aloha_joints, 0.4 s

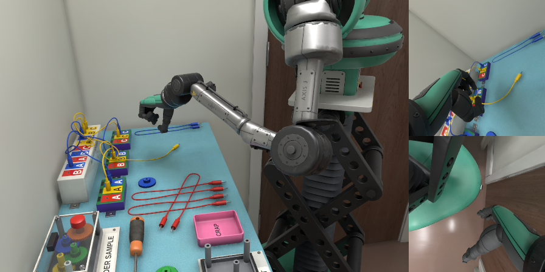R joints -3 21 -68 34 20 -20 51, -21 -271 450, -68 -6 -73, 73 -6 -68, 96, tips 15 -12 123, 21 106 124, 4 106 125, -13 107 122, -28 104 102. L joints -12 28 -6 128 21 -55 -4, 432 196 924, 29 4 -96, -87 42 -25, 9, tips 18 -30 106, 18 -64 108, 6 -44 74, -10 -40 66, -21 -39 60. Torso joints 349. Base. Camera -103 953 1319, 40 -81 -42, -90 -43 -3
[-0.203, 0.491, -0.108, 2.225, 0.369, -0.964, -0.078, 0.09, 0.018, -0.030, 0.106, 0.018, -0.064, 0.108, 0.006, -0.044, 0.074, -0.010, -0.040, 0.066, -0.021, -0.039, 0.060, -0.056, 0.371, -1.193, 0.592, 0.352, -0.346, 0.886, 1.00, 0.015, -0.012, 0.123, 0.021, 0.106, 0.124, 0.004, 0.106, 0.125, -0.013, 0.107, 0.122, -0.028, 0.104, 0.102, 0.349, 0.000, 0.000, 0.000]

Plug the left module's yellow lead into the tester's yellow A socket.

[-0.110, 0.232, -0.196, 2.061, 0.316, -1.060, 0.161, 0.09, 0.017, -0.030, 0.106, 0.018, -0.064, 0.107, 0.006, -0.044, 0.074, -0.010, -0.041, 0.066, -0.022, -0.039, 0.060, -0.056, 0.370, -1.193, 0.593, 0.352, -0.346, 0.886, 1.00, 0.015, -0.012, 0.123, 0.021, 0.106, 0.124, 0.004, 0.106, 0.125, -0.013, 0.107, 0.122, -0.028, 0.104, 0.102, 0.349, 0.000, 0.000, 0.000]
